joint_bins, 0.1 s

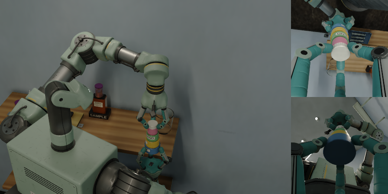R joints 42 22 -94 82 -19 153 140, 374 -103 157, 0 0 100, -10 99 0, 52, tips 0 -34 146, 31 15 146, -28 18 145. L joints 119 -1 -88 92 -96 109 -155, 374 -101 273, 0 0 -100, -84 54 0, 31, tips 0 25 145, 18 -12 145, -22 -10 146. Torso joints 401. Base. Camera -537 -597 1165, 69 40 -60, 53 -85 3

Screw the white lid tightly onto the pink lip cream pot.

127 128 130 127 128 127 126 71 128 122 129 135 130 129 123 133 129 128 128 128 128 128 128 135 29 128 128 128 128 128 128 128 128 128 128 128 128 128
